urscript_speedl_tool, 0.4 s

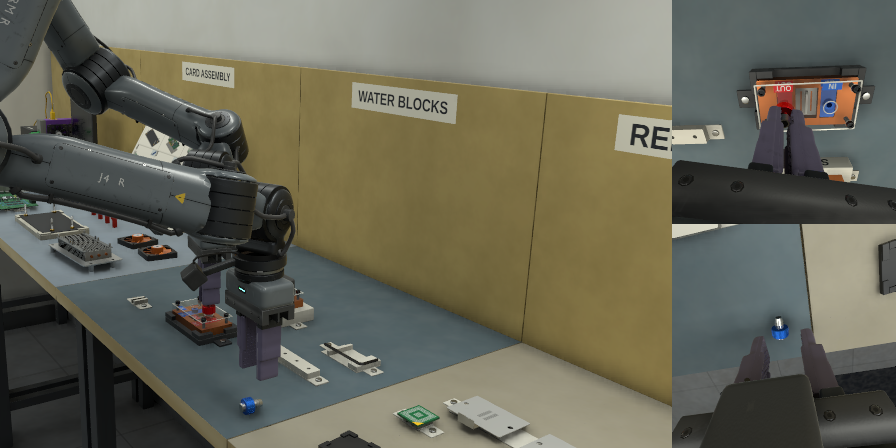R -88 432 926, 0 100 0, 60 0 -80, 34. L -196 436 1193, 0 100 -1, -41 1 91, 9. Base. Camera 505, 1 25 97, 100 -3 0

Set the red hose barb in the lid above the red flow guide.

speedl(in_tool([0.000, 0.000, 0.000, 0.00, 0.00, 0.00]), a=5) # right
rq_move(162) # right
speedl(in_tool([-0.001, -0.005, 0.001, 0.00, 0.01, 2.22]), a=5) # left
rq_move(255) # left
set_base([0.000, 0.000, 0.000])
